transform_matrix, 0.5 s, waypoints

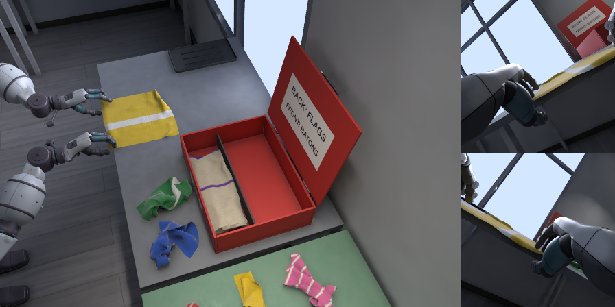R 709 33 -8, 77 1 -64, 64 0 77, 36, tips 22 34 152, 30 89 154, 6 90 154. L 714 282 -10, 73 1 -68, -68 0 -73, 62, tips 22 -20 154, 29 -111 154, 6 -94 155. Base. Camera 848 -1112 1254, 20 59 -78, 95 -32 0
right matrix: -0.008 0.637 0.771 0.709 1.000 0.004 0.007 0.033 0.002 0.771 -0.637 -0.008; gripper: 0.036; thumb: 0.022 0.034 0.152; index: 0.030 0.089 0.154; middle: 0.006 0.090 0.154
left matrix: 0.011 -0.681 0.732 0.714 -1.000 0.000 0.015 0.282 -0.010 -0.732 -0.681 -0.010; gripper: 0.062; thumb: 0.022 -0.020 0.154; index: 0.029 -0.111 0.154; middle: 0.006 -0.094 0.155
base: 0.000 0.000 0.000

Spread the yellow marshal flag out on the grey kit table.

right matrix: -0.008 0.636 0.772 0.706 1.000 0.004 0.007 0.032 0.002 0.772 -0.636 -0.008; gripper: 0.034; thumb: 0.022 0.035 0.152; index: 0.029 0.086 0.154; middle: 0.006 0.088 0.154
left matrix: 0.010 -0.641 0.767 0.707 -1.000 0.000 0.013 0.283 -0.008 -0.767 -0.641 -0.008; gripper: 0.054; thumb: 0.022 -0.027 0.153; index: 0.029 -0.112 0.155; middle: 0.006 -0.094 0.154
